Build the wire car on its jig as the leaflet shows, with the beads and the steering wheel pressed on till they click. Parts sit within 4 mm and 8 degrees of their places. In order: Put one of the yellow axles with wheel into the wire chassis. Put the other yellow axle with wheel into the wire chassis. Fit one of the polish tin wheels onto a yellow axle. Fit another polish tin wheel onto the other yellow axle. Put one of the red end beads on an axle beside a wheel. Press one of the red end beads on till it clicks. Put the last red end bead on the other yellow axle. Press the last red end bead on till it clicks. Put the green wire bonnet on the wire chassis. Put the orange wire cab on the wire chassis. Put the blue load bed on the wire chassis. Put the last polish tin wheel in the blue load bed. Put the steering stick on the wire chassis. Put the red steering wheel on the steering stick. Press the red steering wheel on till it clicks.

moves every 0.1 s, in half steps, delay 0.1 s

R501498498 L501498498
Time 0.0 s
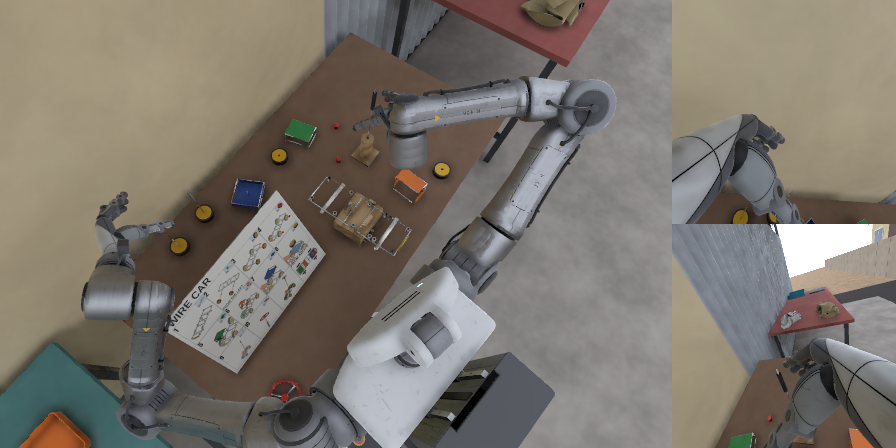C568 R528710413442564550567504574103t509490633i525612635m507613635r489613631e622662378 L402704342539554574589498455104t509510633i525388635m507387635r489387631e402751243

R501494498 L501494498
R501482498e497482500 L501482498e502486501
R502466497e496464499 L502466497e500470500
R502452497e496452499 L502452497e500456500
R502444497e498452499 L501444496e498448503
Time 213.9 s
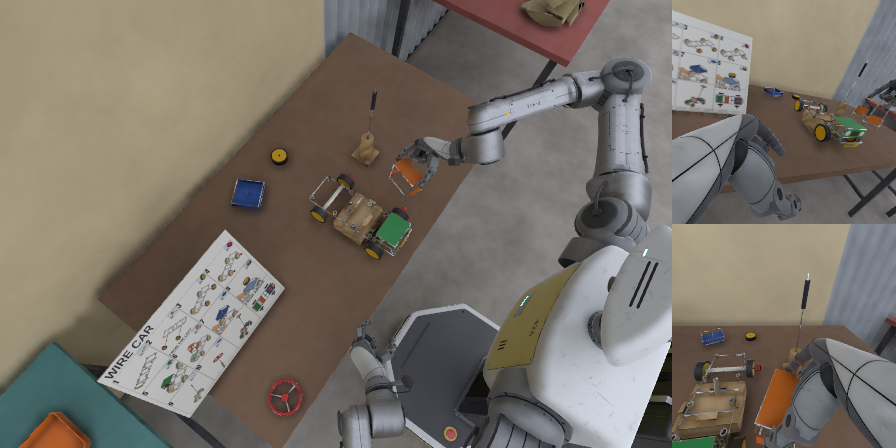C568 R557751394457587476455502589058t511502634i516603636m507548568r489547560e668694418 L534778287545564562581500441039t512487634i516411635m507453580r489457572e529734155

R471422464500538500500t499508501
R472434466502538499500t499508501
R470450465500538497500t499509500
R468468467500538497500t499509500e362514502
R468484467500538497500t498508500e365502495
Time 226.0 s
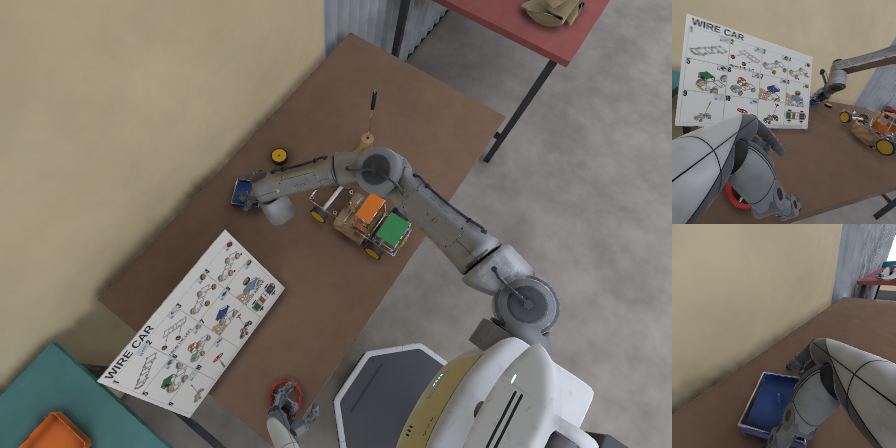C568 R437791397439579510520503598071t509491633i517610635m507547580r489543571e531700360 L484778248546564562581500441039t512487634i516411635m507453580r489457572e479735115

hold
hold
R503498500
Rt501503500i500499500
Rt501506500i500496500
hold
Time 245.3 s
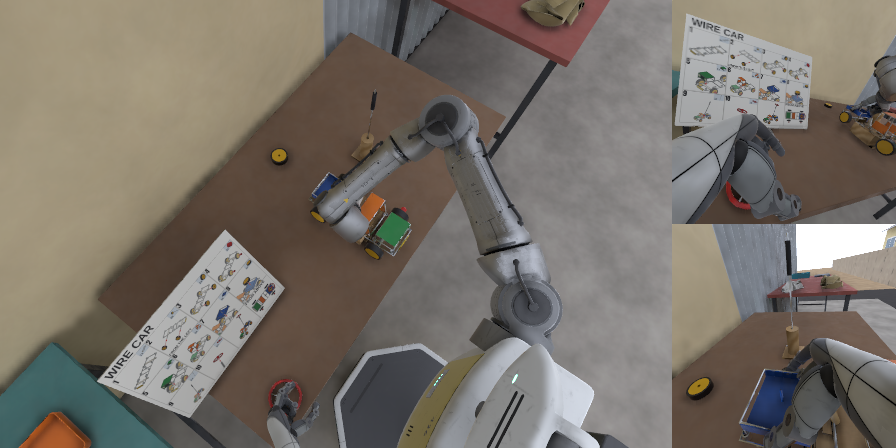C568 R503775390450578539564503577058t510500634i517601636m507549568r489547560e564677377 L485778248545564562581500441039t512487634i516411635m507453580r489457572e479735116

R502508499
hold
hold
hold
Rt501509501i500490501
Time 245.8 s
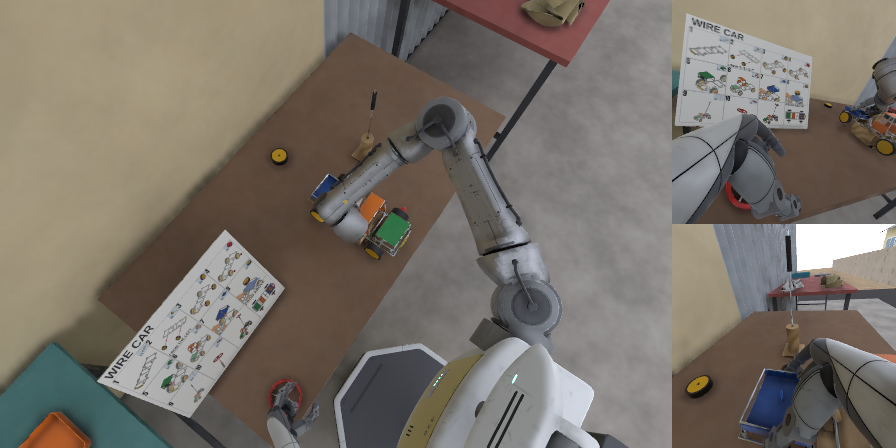C568 R503776390450578539564503577059t510499634i517602635m507549568r489547560e563678377 L485778248546564562581500441039t512487634i516411635m507453580r489457572e479735116

Rt500503500i500497500
Rt500499500i500501500
hold
Rt500499500i500501500
hold
Rt499497500i500503500
Rt499495500i500506500m500499504r500498503
Rm500499506r500499505
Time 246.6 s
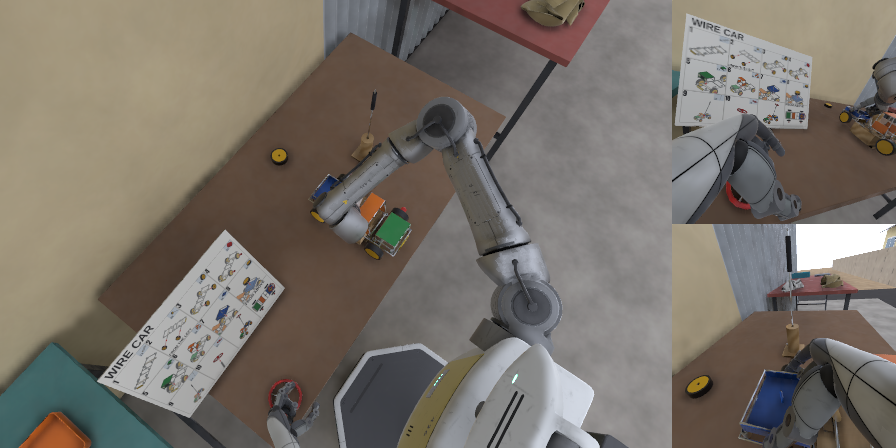C568 R503776390450578539564503577065t510496634i517605635m507548568r489547560e563678377 L485778248546564562581500441039t512487634i516411635m507453580r489457572e479735116

Rm500500506r500499506
Rm500500507r500499506
Rr500499505
Rm500499504r500498504
Rr500499502
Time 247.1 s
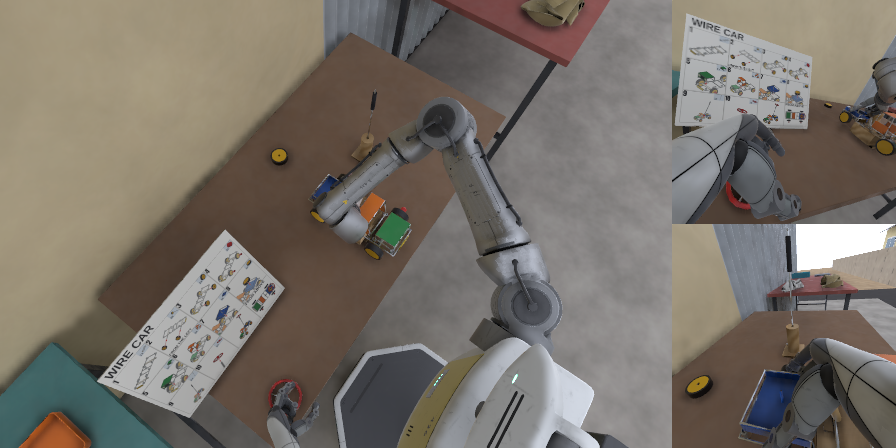C568 R503776390450578539564503577069t509493634i517609635m507547578r489544570e563678377 L485778248546564562581500441039t512487634i516411635m507453580r489457572e479735116

R506494498
R513474490
R517452490
R500438507e516456498
R476438531500498497500
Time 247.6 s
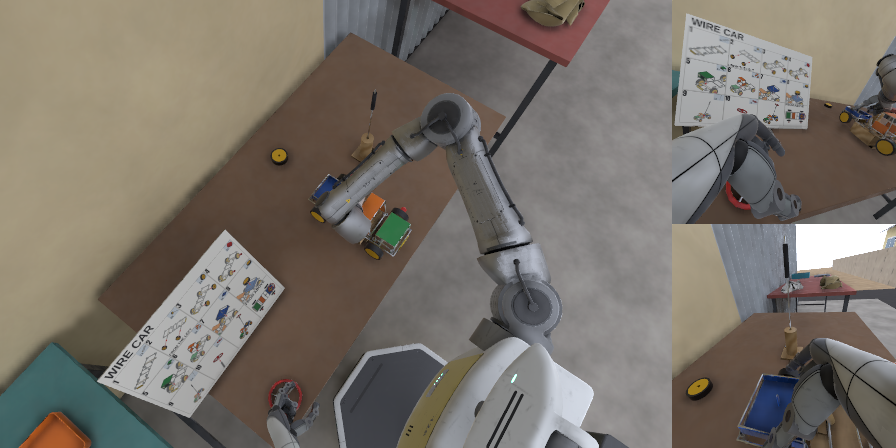C568 R505770388450578539564503577069t509493634i517609635m507547580r489543571e567672378 L485778248546564562581500441039t512487634i516411635m507453580r489457572e479735116

R449448555500496497500
R433462570499494498500
R427478579499494498500
R426492578499494498500
R429514575499494498500
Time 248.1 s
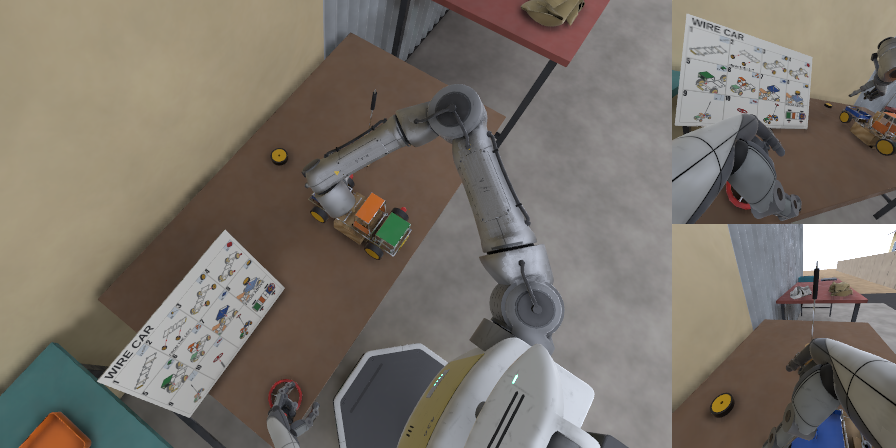C568 R492760402451579537561502579069t509493634i517609635m507547580r489543571e565668376 L484778248546564562581500441039t512487634i516411635m507453580r489457572e479735116

R434536572500494500500
R440556567500494500500e443558487
R444568562500494500500
R444574559500494500500
R449574555500494500500
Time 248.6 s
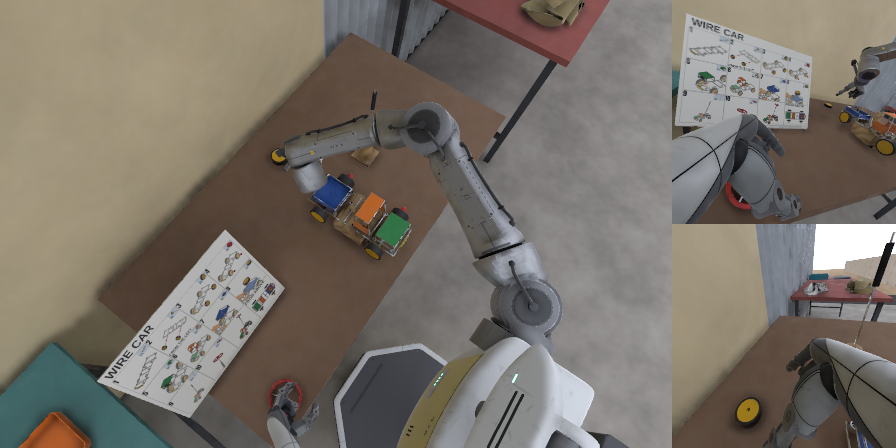C568 R473773422451581533557502582069t509493634i517609635m507547580r489544571e550684373 L484778248545564562581500441039t512487634i516411635m507453580r489457572e479735116

R456564548
R467550537503496500500
R483526518
R496510505
hold
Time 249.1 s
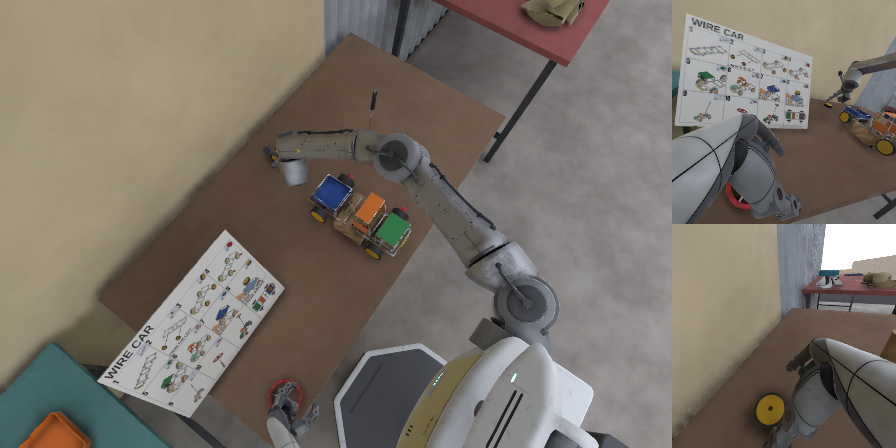C568 R464785431450581531555501584069t509493634i517609635m507547580r489544571e542697368 L484778248545564562581500441039t512487634i516411635m507453580r489457572e479735115

hold
hold
hold
R500498497
R500498497
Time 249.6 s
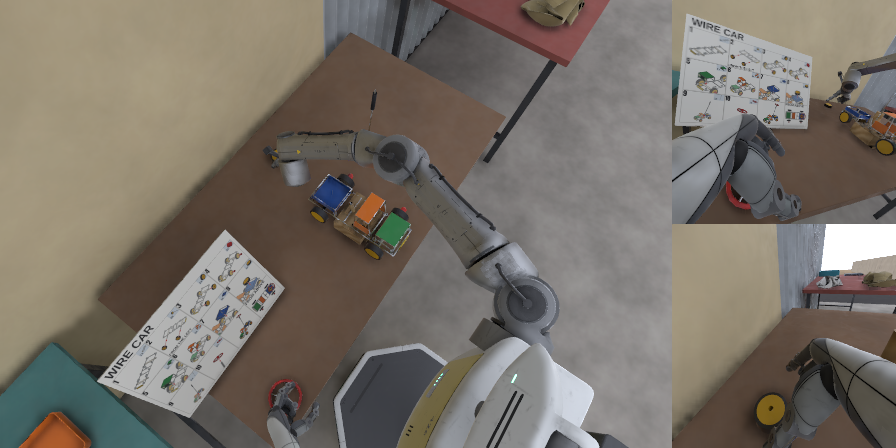C568 R464785431450581532555501584069t509493634i517609635m507547580r489544571e542697368 L484778248546564562581500441039t512487634i516411635m507453580r489457572e479735115

hold
R502500499
hold
Ri500501500
R498506501498500501500t501503500i500498500
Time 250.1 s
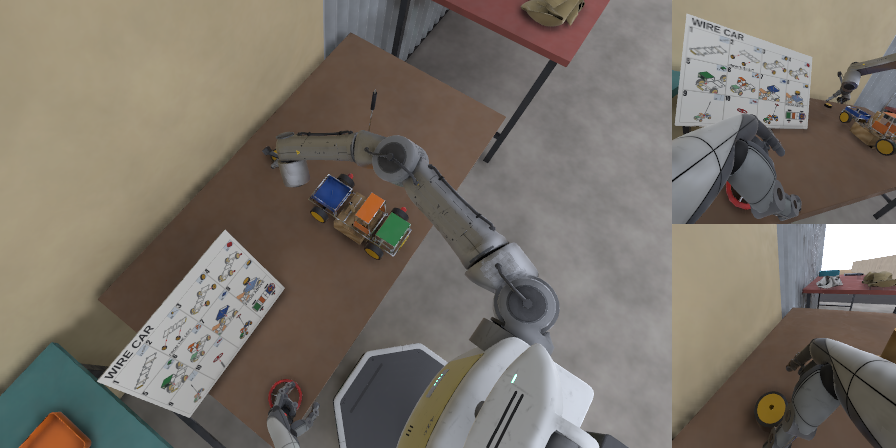C568 R464786431450581532555501584069t509493634i517609635m507547580r489544571e542697368 L484778248546564562581500441039t512487634i516411635m507453580r489457572e479735115

R494522505t501507500i500494500
R488536507t502509500i500492500
R486540508t502510500i500493499
R486534508500500500500t501504500i500497500
R492526506t501504500i500497500
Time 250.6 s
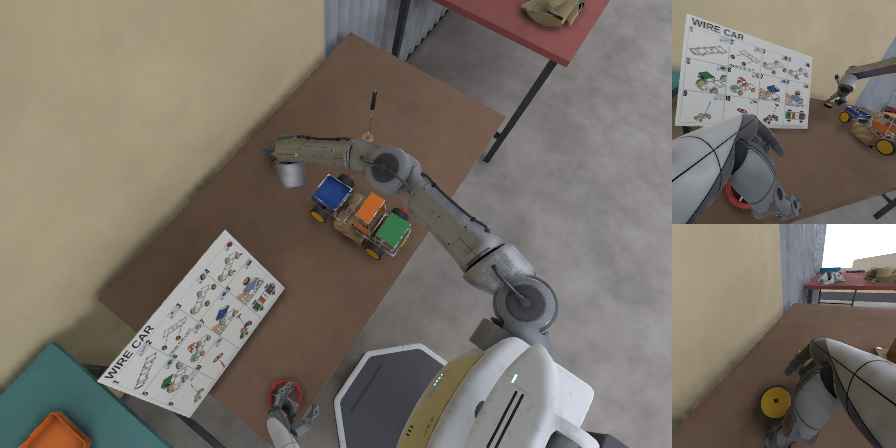C568 R461792433450581531555502584053t511503634i517599636m507547580r489544571e538705364 L484778248545564562581500441039t512487634i516411635m507453580r489457572e479735116

R495514504t500501500i500498500
R500506500t500506500i500494500m500500499r500500499
Rt500501500i499500500m500500501r500500501
Rt500501500i499500500r500500501
Rt500499500i500500499
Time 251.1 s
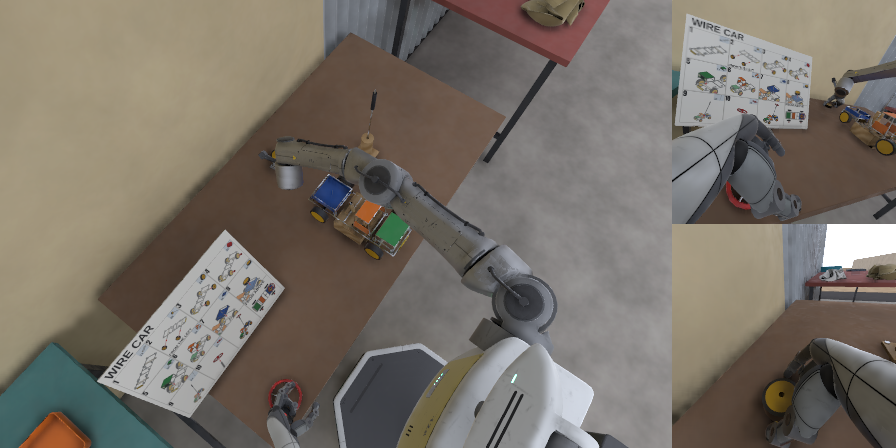C568 R460796434450581531555502584046t512508634i516594635m507547581r489544572e535710361 L485778248546564562581500441039t512487634i516411635m507453580r489457572e479735115

Rt500499500
hold
R504494499
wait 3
Rt500501500i500496501
Rt501503500i500493501
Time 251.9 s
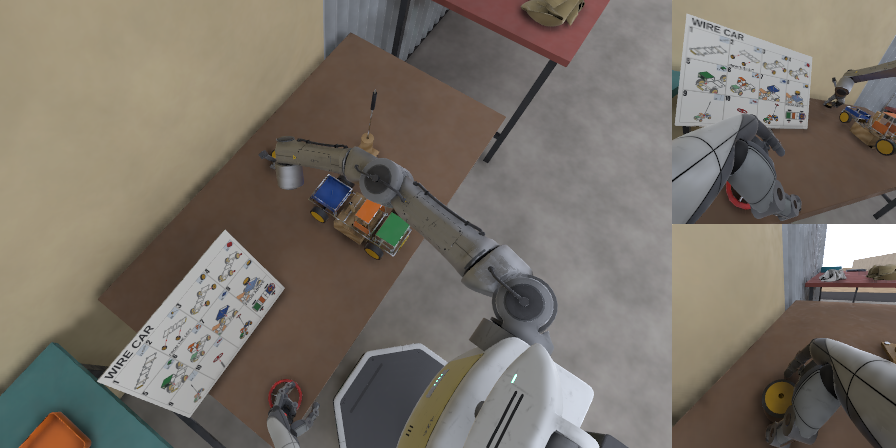C568 R460796434450581531555502584047t511507634i516594635m507547581r489544572e535710361 L484778248546564562581500441039t512487634i516411635m507453580r489457572e479735115

Ri500494500
Rt501503500i500496500
Rt501503500i500495500
Ri500495500
Rt501503500i500495500
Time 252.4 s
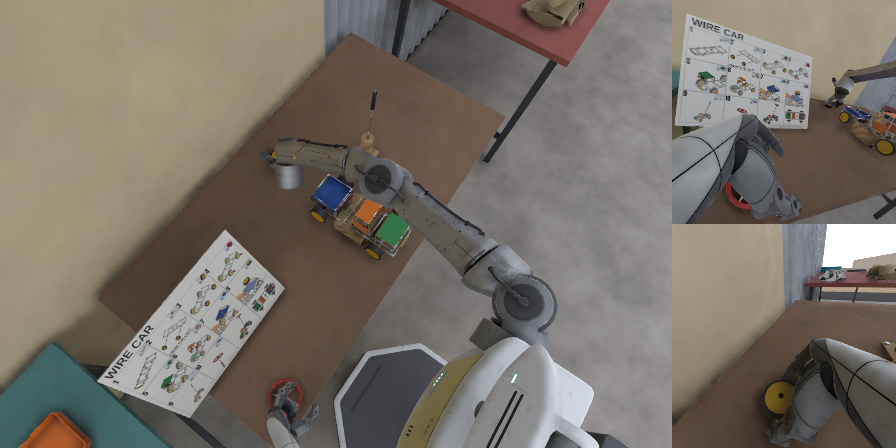C568 R460796434450581531555502584039t512511634i516586636m507547581r489544572e535710361 L484778248546564562581500441039t512487634i516411635m507453580r489457572e479735115

Ri500498500
Rt500503500i500495499m500500499r500500499
Rt500510499i501488498m500500497r500500497
Rt501518498i502482496m500500496
Rt501518498i502483497m500500496r500500497
Rt501520498i502481497m500500497r500500497
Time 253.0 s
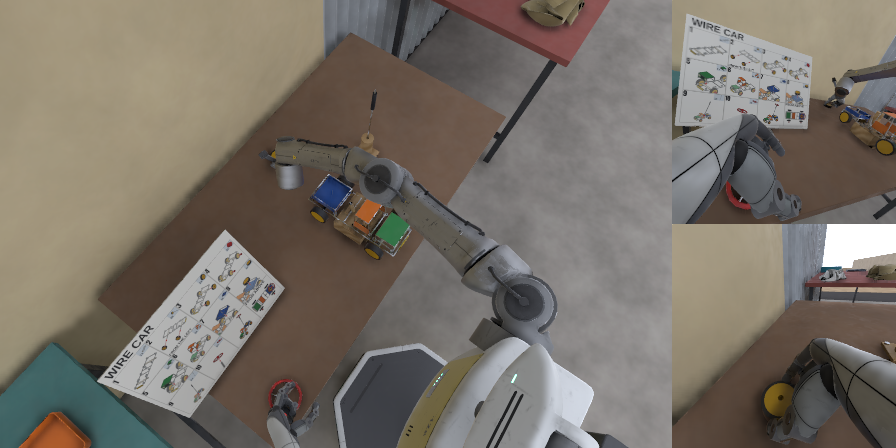C568 R460796434450581531555502584035t512513634i516581635m507547578r489544569e535710361 L484778248546564562581500441039t512487634i516411635m507453580r489457572e479735115

Rt501520498m500500497r500500497
Rt501520498m500500497r500500497
Rt501520497m500500497r500501497
Rt501520497m500500497r500501497
R503496498t501519497m500500497r500501497
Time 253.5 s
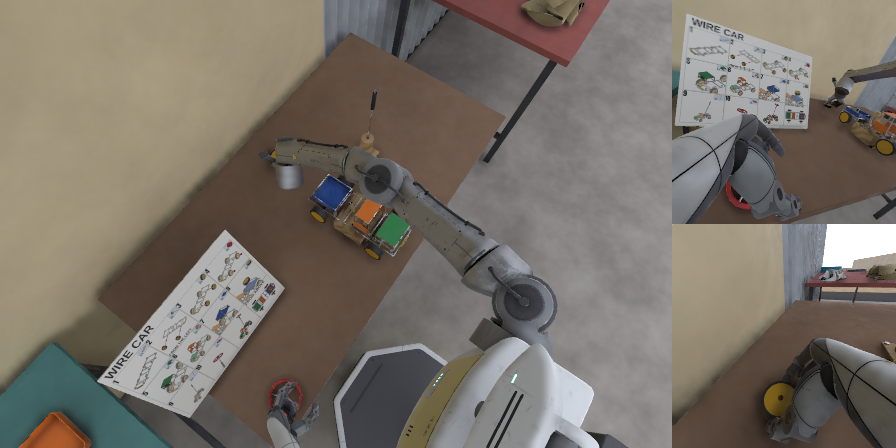C568 R460796434450581531555502584034t512513634i517581636m507547573r489544564e535710361 L485778248546564562581500441039t512487634i516411635m507453580r489457572e479735115

R503488498t501519497m500501497
R505476496t501519498r500501498
R511460492500504500500t501519498m500501498
R522448479500510500500t501519498m500501499r500502499
R539436459500522500500t501519498
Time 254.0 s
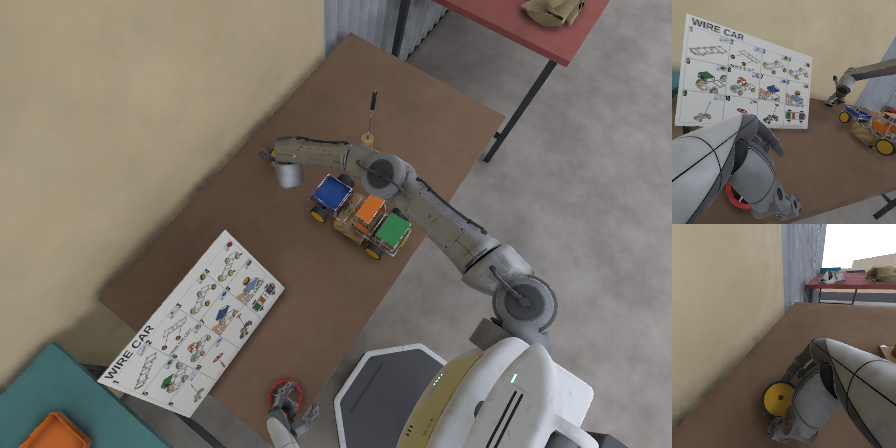C568 R461790433450581532556502583035t512513634i517581636m507548568r489546561e538702365 L484778248546564562581500441039t512487634i516411635m507453580r489457572e479735115

R557432440500532500500t501519497
R564430432500538500500t501519497
R566432431499540498500t501519497
R566438431497540500500t501519498
R566446431497540500500t501519498
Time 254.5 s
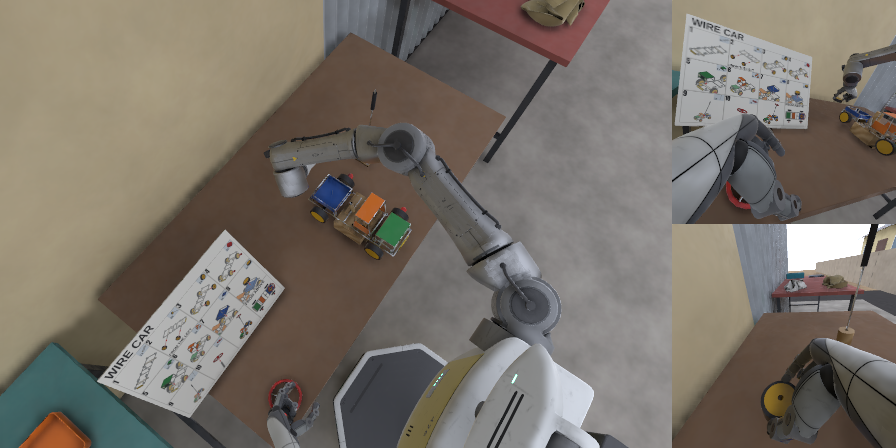C568 R474775419459580544575502566035t512513634i517581636m507549568r489547560e544686370 L485778248546564562581500441039t512487634i516411635m507453580r489457572e479735115

R566456431499540498500t501519498
R567464430498542497500t501519498
R567470430498542497500t501520498
R567476430499542498500t501520498
R566482431499542498500t501519498e503494500
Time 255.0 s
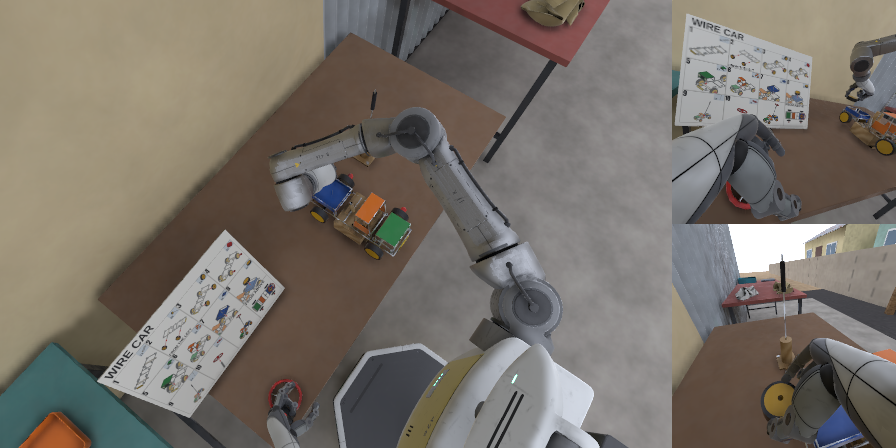C568 R493764400478580555594503533035t512513634i517581636m507549568r489547560e549677372 L485778248546564562581500441039t512487634i516411635m507453580r489457572e479735116

R561490437497538500500t501519497
R542512456499526498500t501519497
R525532476499516498500t501519497
R510528490t501519498
Rt501519498
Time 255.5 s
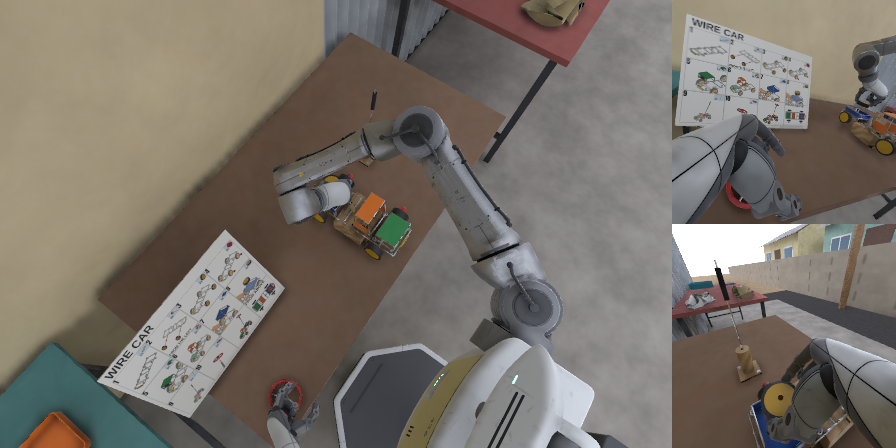C568 R505766389491581559599503510035t512513634i517581636m507549568r489547560e549680372 L485778248546564562581500441039t512487634i516411635m507453580r489457572e479735116

Rt501519498
Rt501520498
R503500500t501520498
R501504502498500501500t501519498
R501508502t501519497
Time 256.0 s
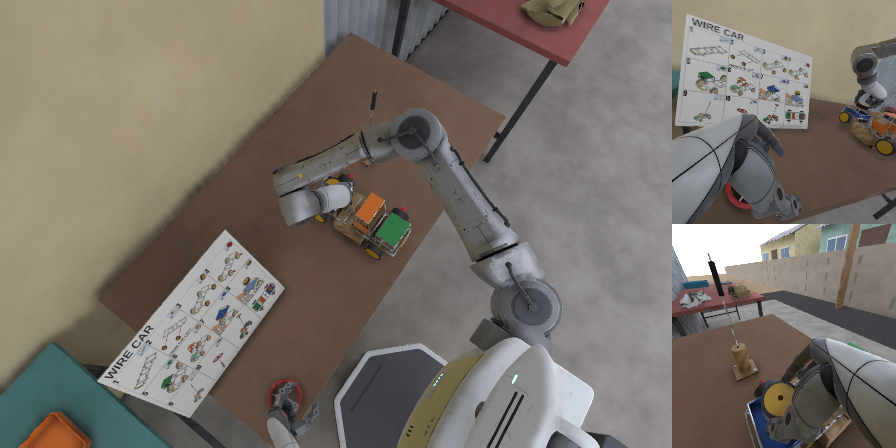C568 R505766389492581558599503510035t512513634i517581636m507549568r489547560e549680372 L485778248546564562581500441039t512487634i516411635m507453580r489457572e479735116

R500512500498500501500t501519497
R502514499t501519497
R502514499t501519498
R503512500t501519498
R503514500t501519498
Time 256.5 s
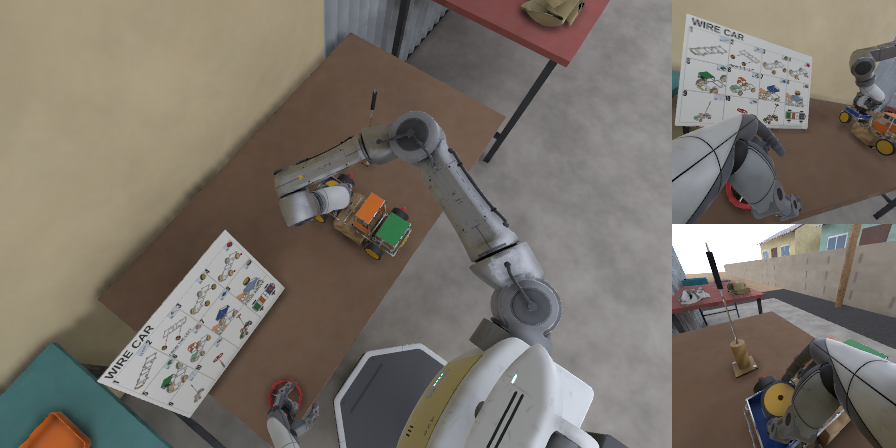C568 R504770389491581558599503510035t512513634i517581636m507549568r489547560e549682372 L484778248546564562581500441039t512487634i516411635m507453580r489457572e479735116

R502518499t501520498
R502522499t501520498
R502520499t501520498
R503512500t501519497
Rt501519497
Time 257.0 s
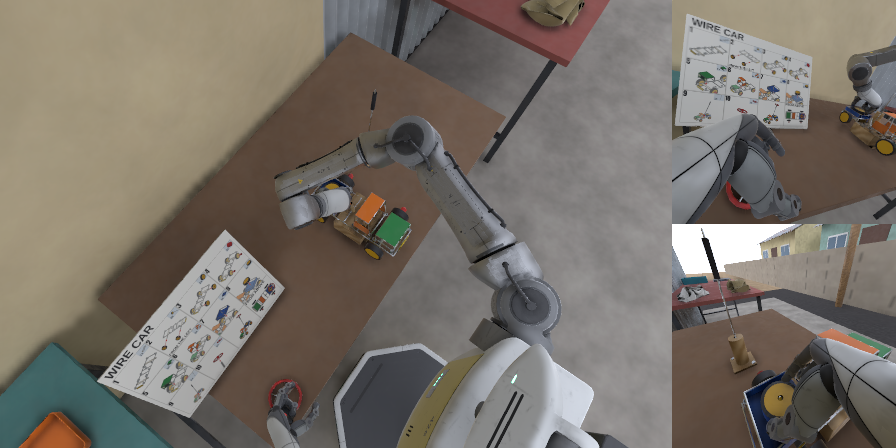C568 R504775389491581557599503510035t512513634i517581636m507549568r489547560e547686371 L484778248546564562581500441039t512487634i516411635m507453580r489457572e479735116

Rt501520497
Rt501519498
Rt501514499i501487498
Rt500504500i500496500
Rt500499500i500501500
hold
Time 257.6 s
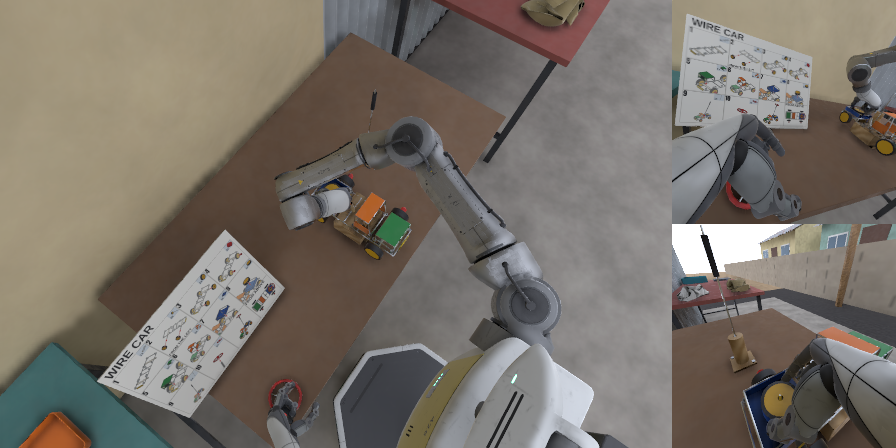C568 R504775389491581557599503510037t512512634i516582636m507549568r489547560e547686371 L484778248546564562581500441039t512487634i516411635m507453580r489457572e479735116

hold
Rt500499500i500501500
Rt499497500i500503500
Rt499496500i500504500
Rt500498500i500504500m500499502r500499502
Rt500501500i500504500m500499506r500497506
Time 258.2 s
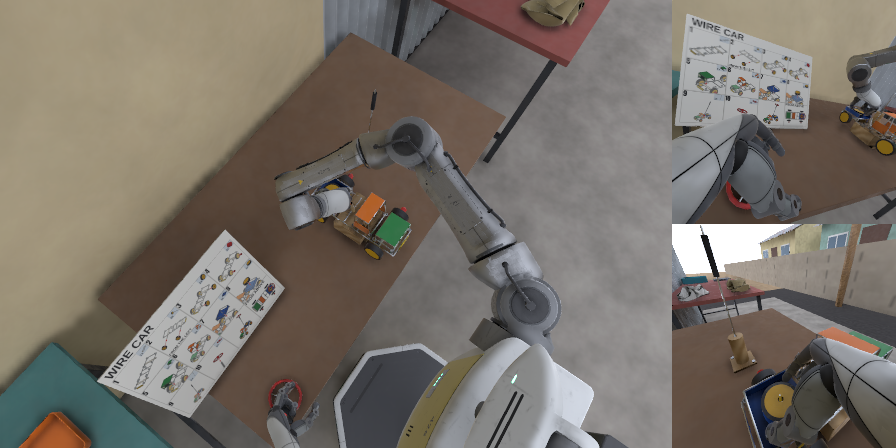C568 R504775389491581558599503510043t512508634i517587636m507548568r489547561e547686371 L484778248546564562581500441039t512487634i516411635m507453580r489457572e479735116

Rt501503500m500500506r500497507
Rt501503500m500500507r500498507
Rm500500506r500499505
R499500498t500502500m500499505
R497496500
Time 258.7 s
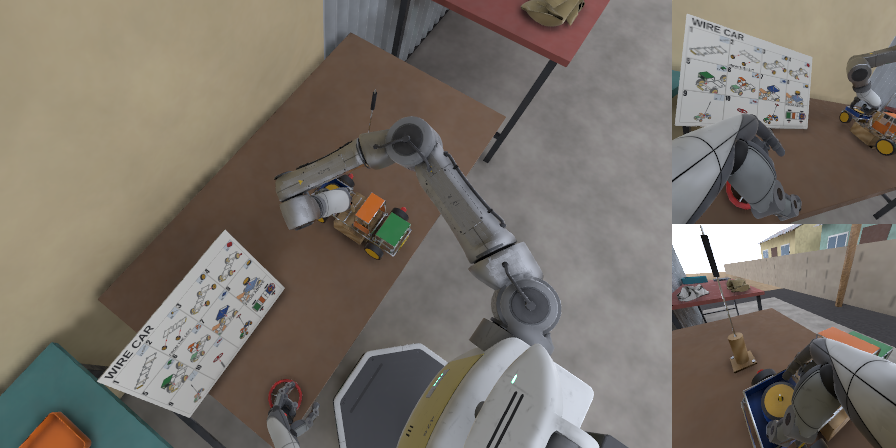C568 R504775389491581558599503510041t512511634i517589636m507547579r489543570e547686371 L485778248546564562581500441039t512487634i516411635m507453580r489457572e479735116

R499482498
R503462500r500500501
R511442504501496502500
R524428515504494502500
R537424537508490501500
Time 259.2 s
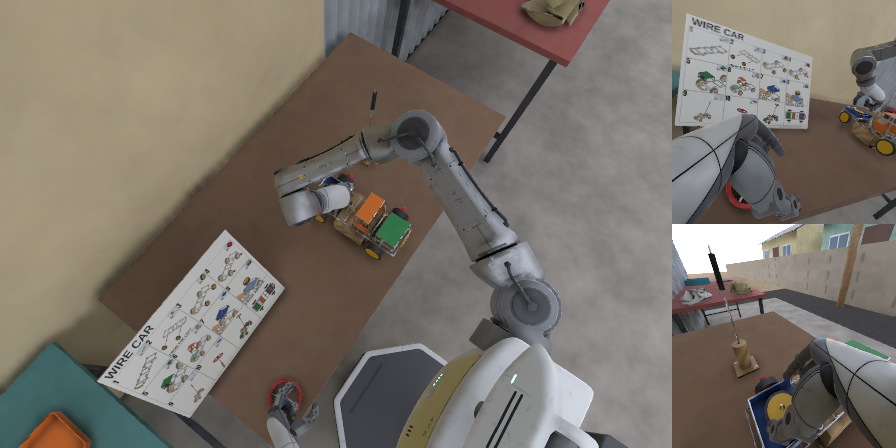C568 R505765391489581558599504513040t512512634i517589636m507547580r489543571e552678373 L484778248546564562581500441039t512487634i516411635m507453580r489457572e479735116

R550428557512486499500
R556432565513484500500
R559430566513484500500
R556430565513484500500
R556430565513484500500
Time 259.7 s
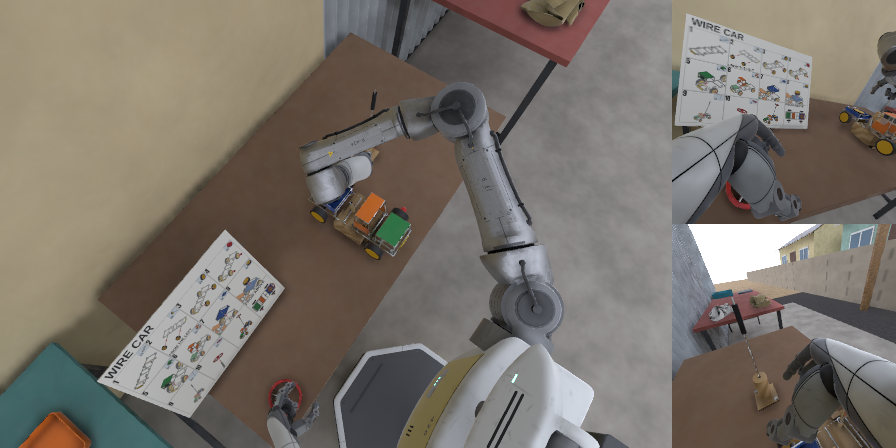C568 R518746407480574564596503527040t512512634i517589636m507547580r489543571e571664377 L485778248546564562581500441039t512487634i516411635m507453580r489457572e479735116

R556430565513484500500
R556430565514484502500e586456495
R556430565514484502500
R554432562513484500500
R548440554511486502500
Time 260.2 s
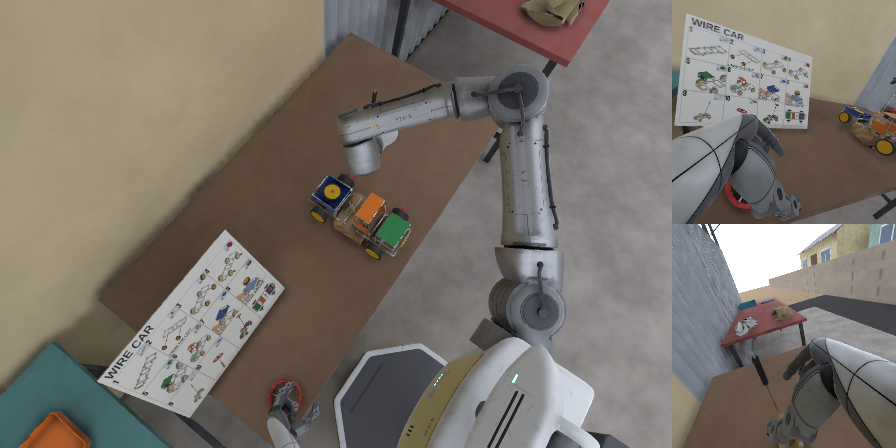C568 R530730423470567568592501540040t512512634i517590636m507547580r489543571e590655377 L485778248546564562581500441039t512487634i516411635m507453580r489457572e479735116

R538454541508488501500
R521474522506494501500
R508488507
hold
hold
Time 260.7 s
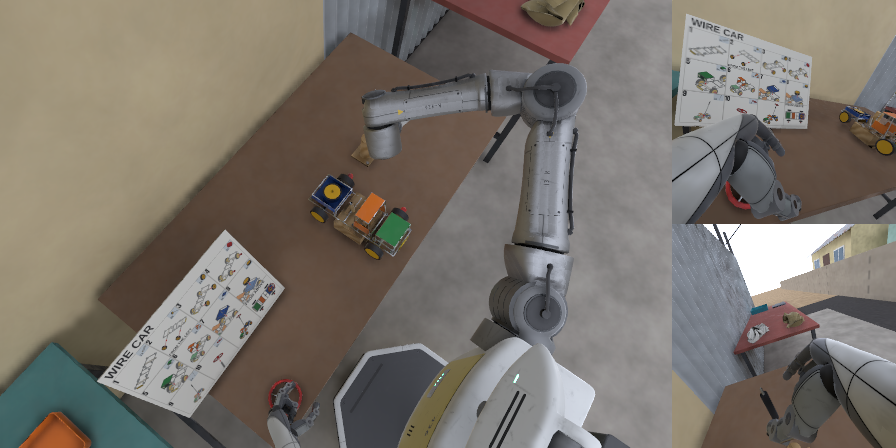C568 R536722430465564569589499546040t512512634i517590636m507547580r489543571e604653375 L485778248546564562581500441039t512487634i516411635m507453580r489457572e479735116

hold
R500502500t500498500
R494520512502500499500t500502500i499497500
R486536525t501505500i500493500
R484542529t501509500i500490500
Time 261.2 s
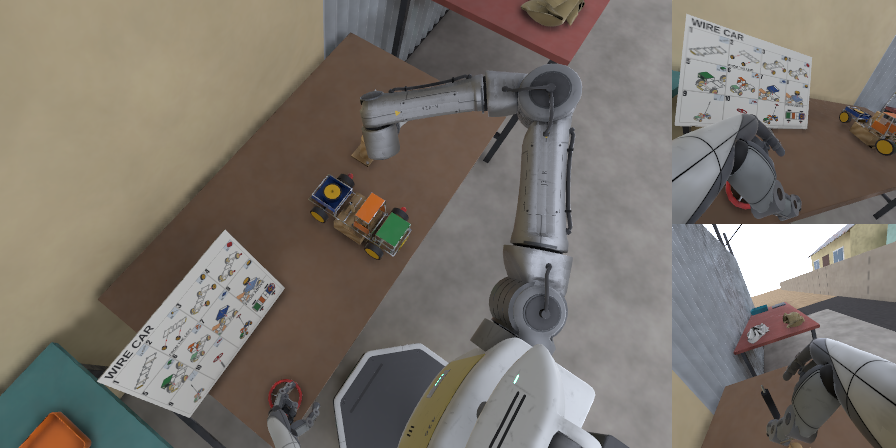C568 R535726433466564569589498546036t513514634i516586636m507547580r489543571e601654376 L485778248545564562581500441039t512487634i516411635m507453580r489457572e479735116

R488536524t501509500i500490500
R496520511t501508500i500490500
Rt501507500
Ri500497499
Rt500503499i501493498r500500499
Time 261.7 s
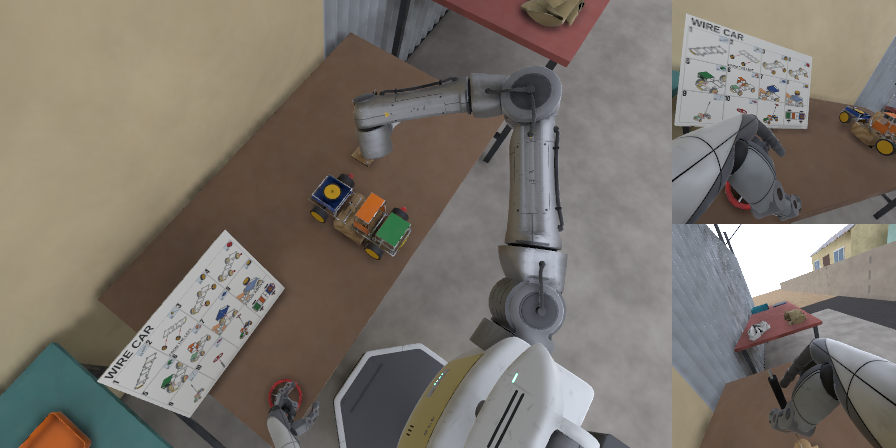C568 R533731436466564569589498546019t514525634i516574636m507547580r489543571e597657377 L485778248545564562581500441039t512487634i516411635m507453580r489457572e479735116

Rt500499500i500498500r500501500
Rt500502501r500501500
R500500500t500502500i499500500
Rt501511498i501490498m500500498r500500498
R499498498t500502500i499500500m500500501r500499500
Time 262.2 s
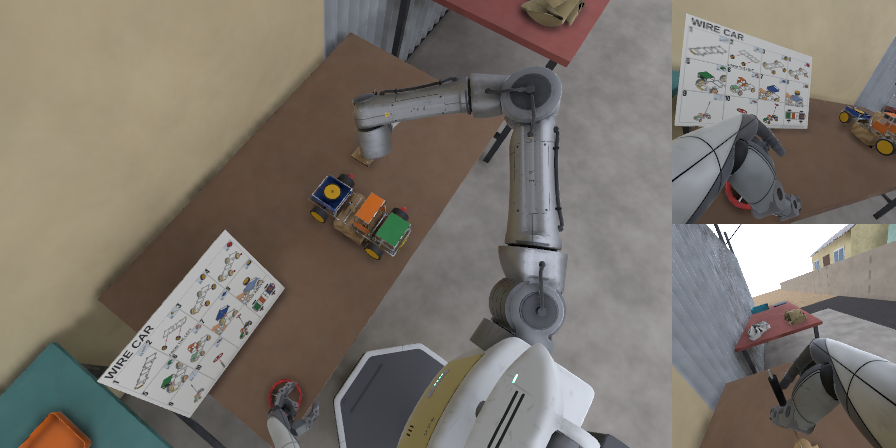C568 R533732436466564569589498546011t515530634i517568635m507547579r489544571e597657377 L485778248545564562581500441039t512487634i516411635m507453580r489457572e479735116

hold
Ri499505501
Ri500502500
Rt500503500i500497500
Rt501506500i500496500
Ri500496500
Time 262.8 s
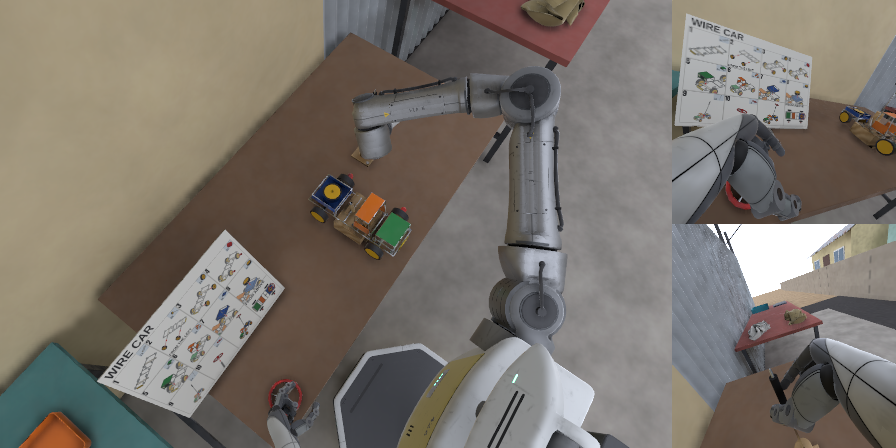C568 R532731436466564569589498546012t515530634i516570635m507547581r489543571e597657377 L485778248545564562581500441039t512487634i516411635m507453580r489457572e479735116

Rt501505500i501495500
Rt501504500i501495500
Rt501504500i501495500
Rt501504500i500495500
Rt500504499i500496499m500500499
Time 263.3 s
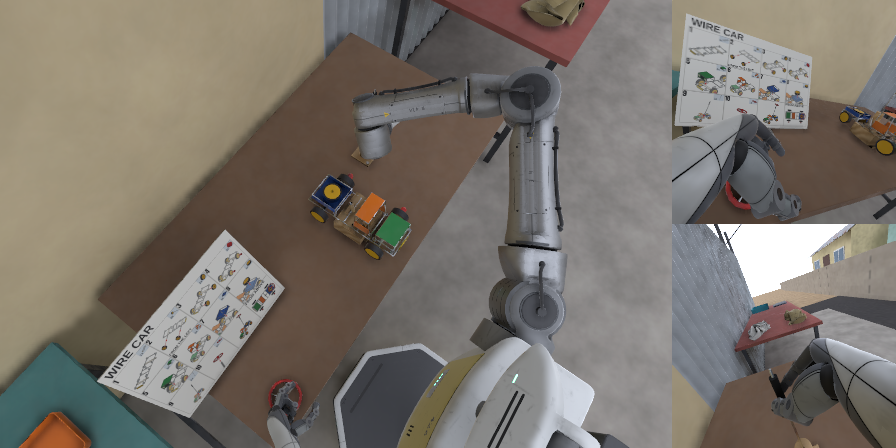C568 R532731436466564569589498546001t516538635i517563636m507547581r489543571e597657377 L485778248545564562581500441039t512487634i516411635m507453580r489457572e479735116

Rt501511496i502489496m500500497r500501498
Rt502518493i503483493m500500496r500500497
Rt502518493i503483493r500500497
Rt502519493i503482493m500500497r500500497
Rt502518494m500500497r500500497
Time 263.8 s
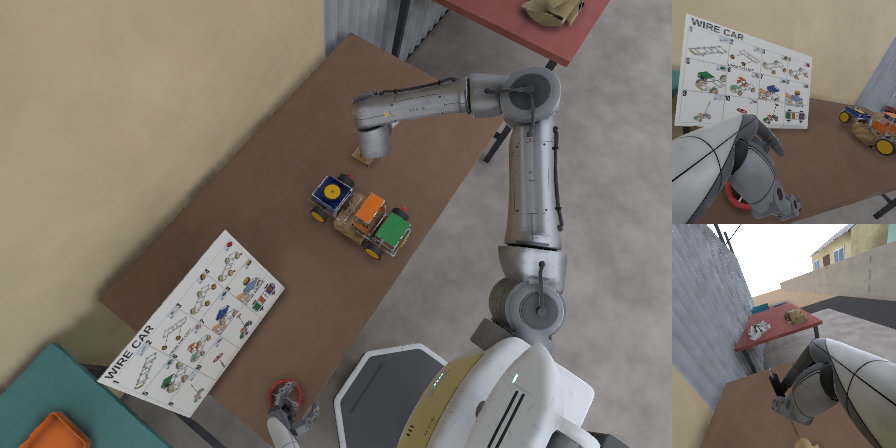C568 R532732436466564569589498546000t517539634i517561635m507547577r489543568e597657377 L485778248545564562581500441039t512487634i516411635m507453580r489457572e479735116

Rt502518494m500500497r500500497
Rt502518494m500500497r500501497
R502494499t502518494m500500497r500501497
R503486498t502518494m500500497r500501497
R503468498t502518494m500500497
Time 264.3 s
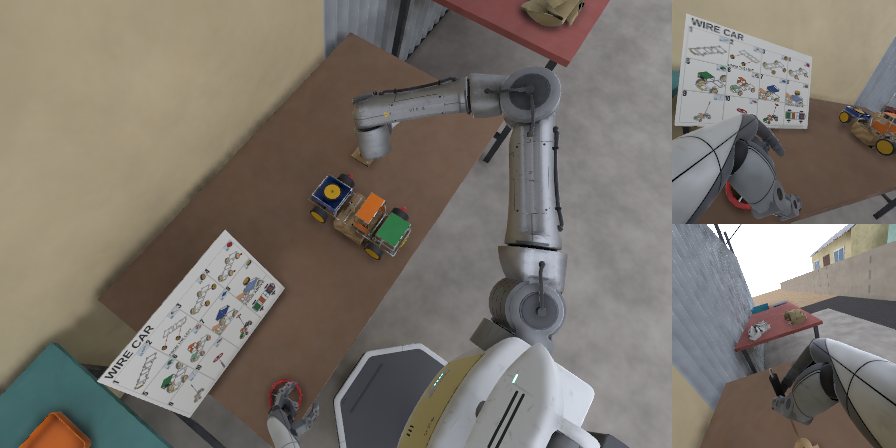C568 R532731436466564569589498546000t517539634i518561635m507547572r489544563e598657377 L485778248545564562581500441039t512487634i516411635m507453580r489457572e479735116

R502448499t502518494m500500497r500501498
R500432497t502518493m500501498e514472489
R502424496t502518493m500501498r500502499
R500418497t502518493m500501499
R502418499t502518494
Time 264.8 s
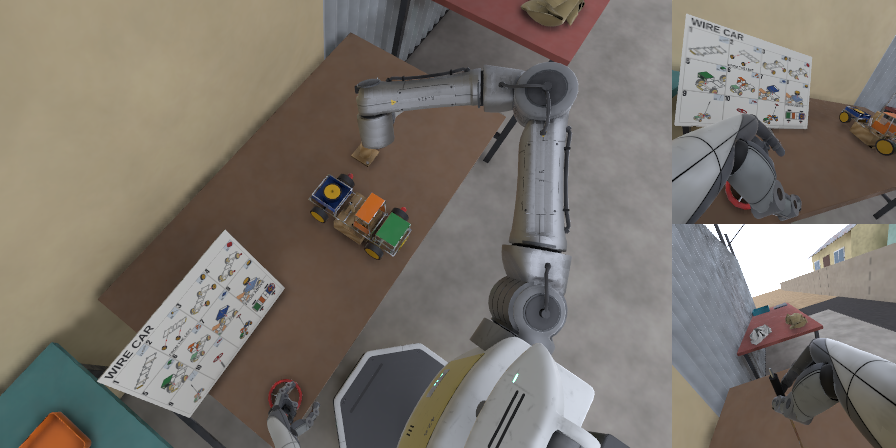C568 R533718436466564569589498546000t517540634i518562636m507548568r489546560e602652375 L485778248546564562581500441039t512487634i516411635m507453580r489457572e479735116

R499422498500498500500t502518494
R489430496498490501500t502518494
R480446493497480500500t502518493
R467470489494470499500t502518493
R458488487493464500500t502518493
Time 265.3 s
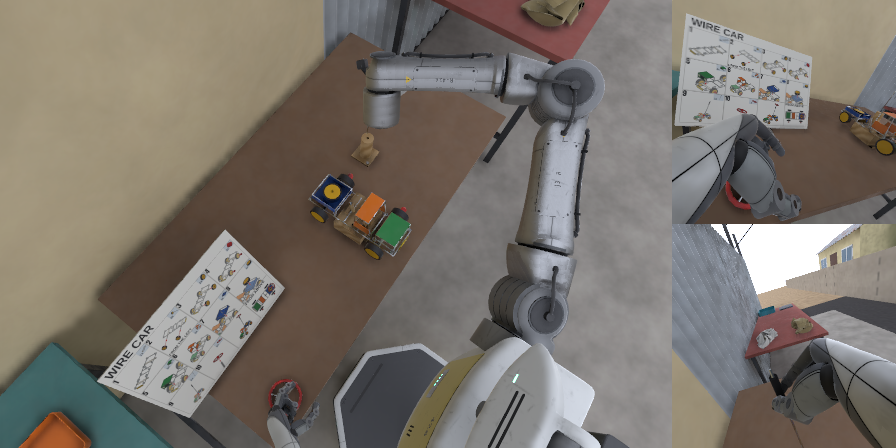C568 R530701435461565566586499552000t517540634i518562636m507548568r489547560e608647372 L485778248546564562581500441039t512487634i516411635m507453580r489457572e479735116

R456494488493462500500t502518494
R455496486492462499500t502518494
R456496488492462499500t502518494
R456496485491460502500t502518493e512498496
R459494485491460502500t502518493
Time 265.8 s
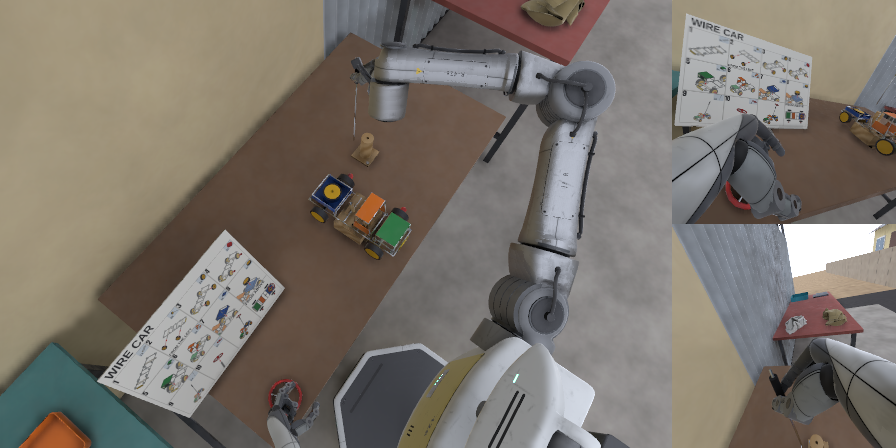C568 R517699431443570543562503578000t517540634i518562636m507549568r489547560e612647371 L485778248545564562581500441039t512487634i516411635m507453580r489457572e479735116

R461494481490460500500t502518493
R464498479490460500500t502518494
R467500479491460502500t502518494
R470500477491460502500t502518494
R475502474493462500500t502518493
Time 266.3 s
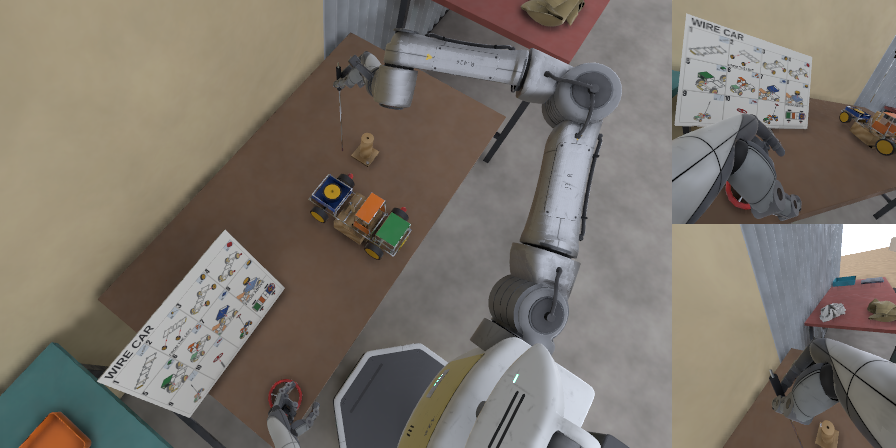C568 R506699426433572516532510594000t517540634i518562636m507549568r489547560e615649371 L485778248545564562581500441039t512487634i516411635m507453580r489457572e479735116

R477502470490462500500t502518493
R479504468490460500500t502518493
R482506466491460502500t502518494
R485508464491460502500t502518494
R489508461490462500500t502518494
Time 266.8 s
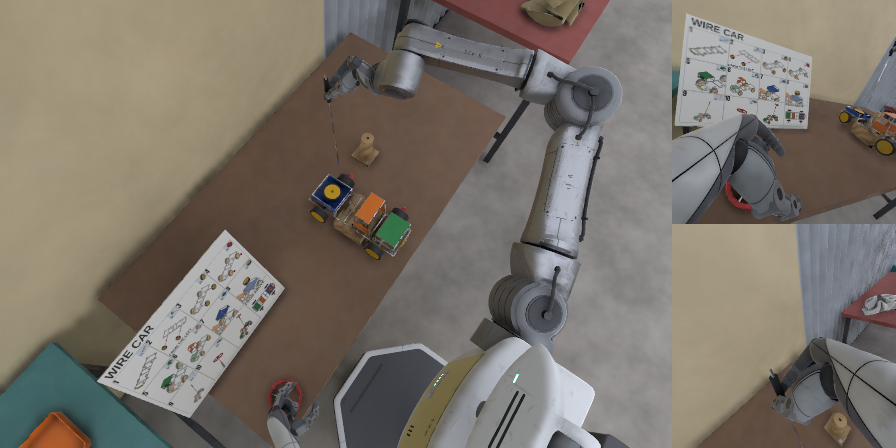C568 R500700417433573487500517599000t517540634i518562636m507549568r489547560e617652372 L485778248545564562581500441039t512487634i516411635m507453580r489457572e479735116

R492510459490462500500t502518493
R493512458490460500500t502518493
R495512456491460502500t502518493
R494512455491462502500t502518494
R494514455490462500500t502518494
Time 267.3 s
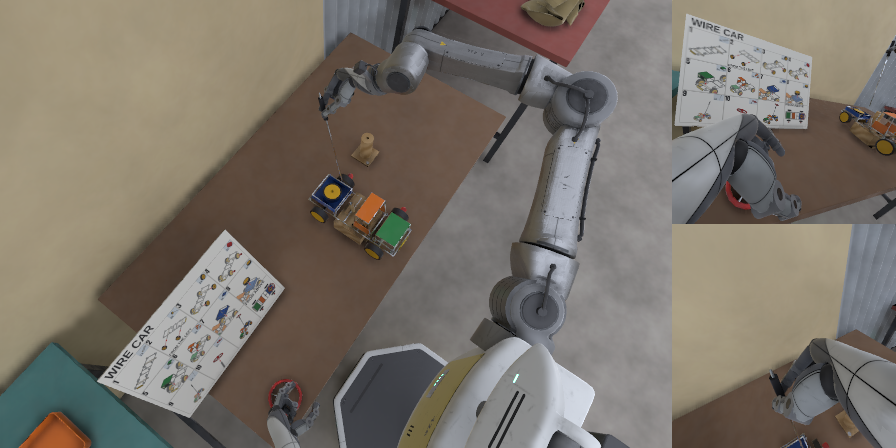C568 R499703407442572463470524592000t517540634i518562636m507549568r489547560e618656373 L485778248545564562581500441039t512487634i516411635m507453580r489457572e479735116

R492514456490462500500t502518494e483516510
R497522460491468502500t502518493
R504534469493480500500t502518493
R510536480497490500500t502518493
R507518490t502518494
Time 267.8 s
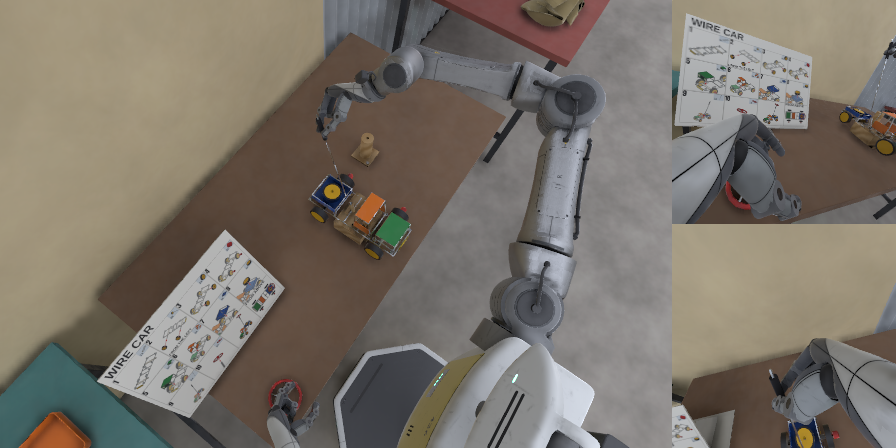C568 R498709396456569443446530578000t517540634i518562636m507549568r489547560e617661375 L485778248545564562581500441039t512487634i516411635m507453580r489457572e479735116

Rt502518494
R500498497498500501500t502518494
R500498497t502518493
Rt502518493
Rt502518493
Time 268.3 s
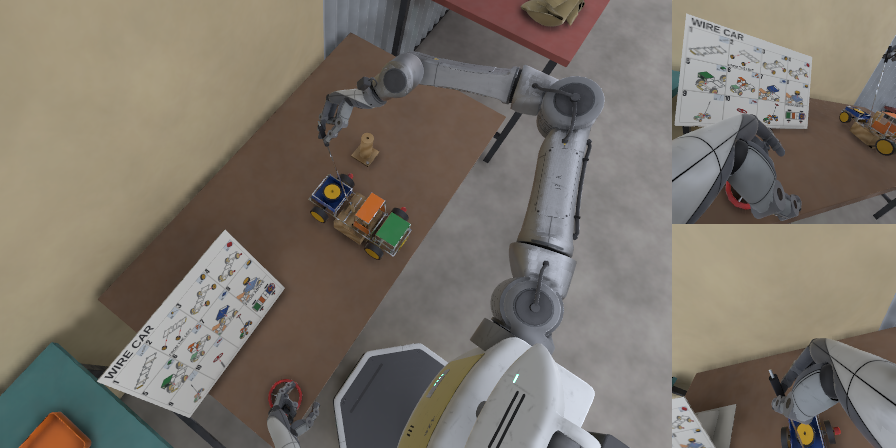C568 R499711395456568442445530578000t517540634i518562636m507549568r489547560e617661375 L485778248545564562581500441039t512487634i516411635m507453580r489457572e479735116

Rt502517494
Rt502517494
R502502496500500497500t502518494
R504506495499500496500t502518494
R502506493t502518493
R502504496t502518493
